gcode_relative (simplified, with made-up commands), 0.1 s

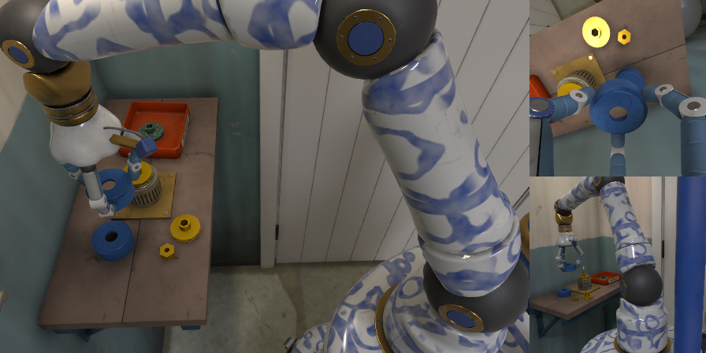R 451 -314 140, 0 0 -100, 93 36 0, 59, tips 0 -37 146, 33 19 146, -33 19 146. Base. Camera 363 114 632, -21 -59 -78, -94 33 1

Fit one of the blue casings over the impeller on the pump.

G91 G1 X-9.5 Y-20.0 Z4.4 A0.0 B0.0 C-1.3 S44.9
